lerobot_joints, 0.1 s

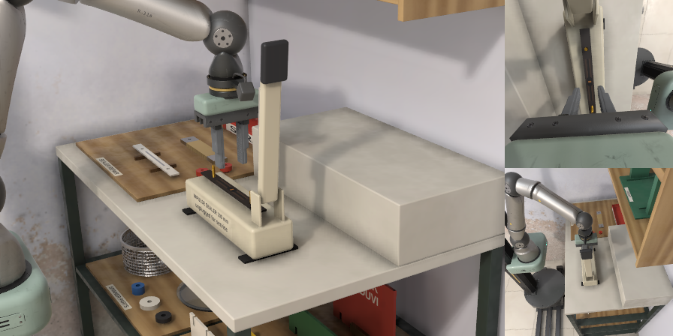R joints -10 14 -37 103 9 67 60, 464 -168 133, 0 0 -100, -100 -1 0, 33. Torso joints 391. Base. Camera -122 -1436 645, 41 84 -36, 89 -46 -4
{"j1.pos": -9.9, "j2.pos": 13.6, "j3.pos": -36.8, "j4.pos": 102.5, "j5.pos": 8.9, "j6.pos": 66.9, "j7.pos": 59.9, "grip.pos": 30, "t1.pos": 391.5, "forward.pos": 0.0, "left.pos": 0.0, "turn_left.pos": 0.0}

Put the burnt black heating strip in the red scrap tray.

{"j1.pos": -9.9, "j2.pos": 13.8, "j3.pos": -36.8, "j4.pos": 102.8, "j5.pos": 9.0, "j6.pos": 66.4, "j7.pos": 59.8, "grip.pos": 30, "t1.pos": 391.5, "forward.pos": 0.0, "left.pos": 0.0, "turn_left.pos": 0.0}
